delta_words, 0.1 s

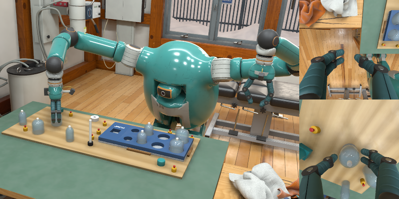R -376 640 1378, 0 100 0, 26 0 -97, 57, tips 0 -37 145, 12 36 146, -12 37 146. L 430 447 1192, 0 100 -1, -92 0 39, 24, tips 0 21 146, 12 -20 147, -12 -20 147. Base. Camera 690, 2 36 93, 100 -6 0

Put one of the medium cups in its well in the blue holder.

R right 0 close 12t500505500i500496500m500496500 L open 1t500500500i500500500m500500500 B500500500
